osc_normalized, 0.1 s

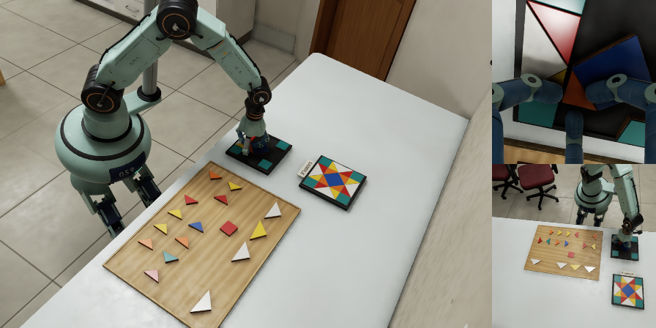R 296 335 22, -2 -3 -100, 100 -4 -2, 25, tips 0 -20 132, 18 11 132, -18 11 132. Base. Camera 987 -475 1036, -45 53 -72, 70 71 8

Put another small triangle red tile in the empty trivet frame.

[0.003, -0.008, 0.044, 0.000, 0.000, 0.014, 0.57, 0.000, 0.000, 0.000, 0.000, 0.000, 0.000, 0.000, 0.000, 0.000, 0.000, 0.000, 0.000]
